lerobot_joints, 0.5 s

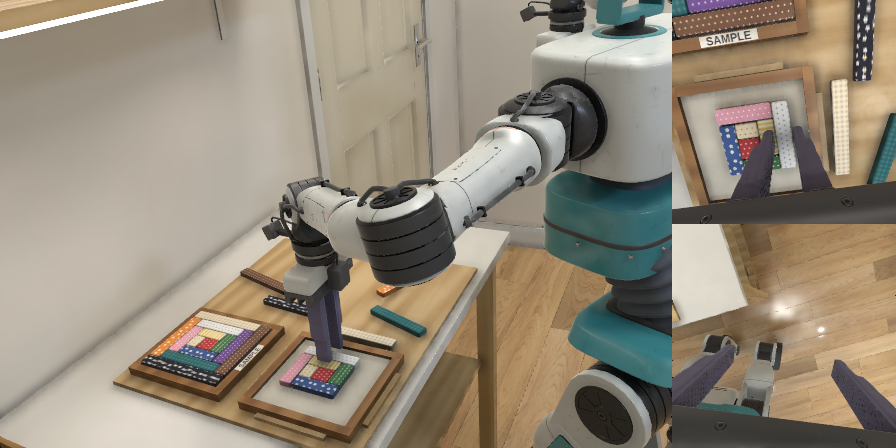R joints 115 54 -88 129 -65 98 -103, 316 -197 251, 0 0 -100, 0 -100 0, 128. L joints 91 108 -106 124 81 -78 42, 257 476 46, 0 0 -100, 42 -91 0, 26. Torso joints 353. Camera -473 916 669, 75 -50 -43, -59 -80 -11
{"right_j1.pos": 114.9, "right_j2.pos": 54.1, "right_j3.pos": -88.3, "right_j4.pos": 128.6, "right_j5.pos": -64.6, "right_j6.pos": 97.8, "right_j7.pos": -103.5, "right_grip.pos": 100, "left_j1.pos": 91.2, "left_j2.pos": 108.4, "left_j3.pos": -106.0, "left_j4.pos": 124.3, "left_j5.pos": 81.0, "left_j6.pos": -77.9, "left_j7.pos": 41.7, "left_grip.pos": 20, "t1.pos": 353.3}

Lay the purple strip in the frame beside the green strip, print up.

{"right_j1.pos": 114.8, "right_j2.pos": 54.1, "right_j3.pos": -88.3, "right_j4.pos": 128.6, "right_j5.pos": -64.7, "right_j6.pos": 97.8, "right_j7.pos": -103.5, "right_grip.pos": 100, "left_j1.pos": 91.2, "left_j2.pos": 95.1, "left_j3.pos": -102.4, "left_j4.pos": 121.1, "left_j5.pos": 84.3, "left_j6.pos": -80.8, "left_j7.pos": 34.1, "left_grip.pos": 27, "t1.pos": 353.3}
